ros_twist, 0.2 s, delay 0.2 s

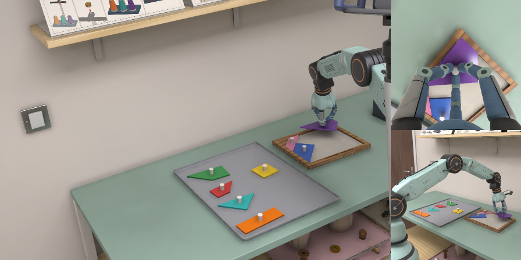R 664 -239 74, 20 -25 -95, -97 -16 -17, 10, tips 0 -13 145, 11 6 146, -12 6 146. Base. Camera -688 1005 965, 80 -40 -45, -49 -87 -9

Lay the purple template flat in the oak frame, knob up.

twist: {linear: {x: 0.003, y: -0.002, z: -0.009}, angular: {x: -0.01, y: 0.02, z: -0.02}}
gripper: {position: 0.000}
thumb: {thumb_x: 0.000, thumb_y: 0.000, thumb_z: 0.000}
index: {index_x: 0.000, index_y: 0.000, index_z: 0.000}
middle: {middle_x: 0.000, middle_y: 0.000, middle_z: 0.000}
cmd_vel: {linear: {x: 0.000, y: 0.000}, angular: {z: 0.00}}
